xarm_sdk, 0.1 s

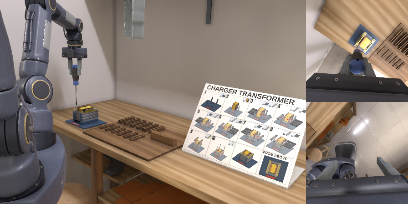R 346 -279 482, 0 0 -100, 0 -100 0, 110. L 190 618 260, 0 -2 -100, 92 -38 0, 31. Base. Camera 260 -889 493, 20 95 -25, 98 -20 3
right.set_servo_cartesian([345.8, -278.8, 481.5, -180.0, 0.1, 0.0])
right.set_gripper_position(850)
left.set_servo_cartesian([190.2, 618.1, 260.0, 179.8, 0.9, 67.5])
left.set_gripper_position(242)
base.move(0.0, 0.0, 0.0)

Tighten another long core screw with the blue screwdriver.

right.set_servo_cartesian([345.9, -278.7, 481.5, -180.0, 0.0, 0.0])
left.set_servo_cartesian([199.7, 624.4, 260.2, 179.8, 1.0, 94.4])
left.set_gripper_position(171)
